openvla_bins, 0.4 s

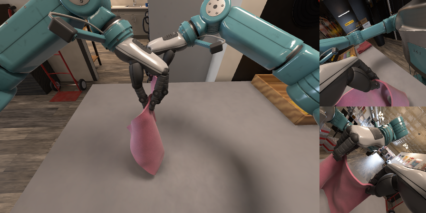R -23 -96 393, -32 71 62, -94 -17 -29, 0, tips 18 39 126, 22 51 126, 7 48 125. L -21 -7 292, -1 87 49, -100 -1 1, 0, tips 15 -37 125, 22 -49 125, 4 -48 125. Base. Head 0 43. Camera 1284, 0 -73 -68

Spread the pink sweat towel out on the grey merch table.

144 142 138 127 128 132 0 128 128 128 128 128 128 128 128 128 147 147 144 143 128 129 0 128 128 128 128 128 128 128 128 128 128 128 128 128 128
